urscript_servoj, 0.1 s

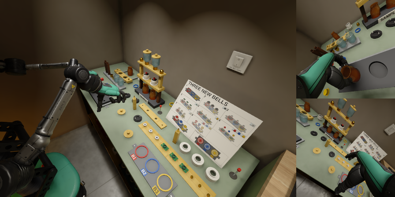R joints 10 57 19 117 52 -90 23, 455 -423 1031, -1 1 -100, 98 -19 -1, 96, tips 15 -12 123, 24 105 124, 6 106 125, -10 40 66, -22 39 59. L joints 60 14 -60 68 24 -66 49, 643 46 852, 1 0 -100, -100 -1 -1, 37, tips 15 -19 124, 24 -70 125, 6 -71 125, -10 -43 56, -22 -42 51. Torso joints 280. Base. Camera 190 -833 1443, 62 47 -62, 63 -78 4
servoj([0.1722, 0.9989, 0.3269, 2.0495, 0.9067, -1.5765, 0.3943]) # right
rq_move(0) # right
set_thumb([0.015, -0.012, 0.123]) # right
set_index([0.024, 0.105, 0.124]) # right
set_middle([0.006, 0.106, 0.125]) # right
set_ring([-0.010, 0.040, 0.066]) # right
set_little([-0.022, 0.039, 0.059]) # right
servoj([1.0443, 0.2480, -1.0428, 1.1823, 0.4168, -1.1600, 0.8488]) # left
rq_move(156) # left
set_thumb([0.015, -0.019, 0.124]) # left
set_index([0.024, -0.070, 0.125]) # left
set_middle([0.006, -0.071, 0.125]) # left
set_ring([-0.010, -0.043, 0.056]) # left
set_little([-0.022, -0.042, 0.051]) # left
set_torso([0.280])
set_base([0.000, 0.000, 0.0000])

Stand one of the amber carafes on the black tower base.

set_index([0.023, 0.106, 0.124]) # right
servoj([1.0573, 0.2536, -1.0324, 1.2033, 0.4281, -1.1887, 0.8408]) # left
rq_move(147) # left
set_thumb([0.015, -0.017, 0.124]) # left
set_index([0.024, -0.072, 0.125]) # left
set_middle([0.006, -0.073, 0.125]) # left
set_ring([-0.011, -0.042, 0.056]) # left
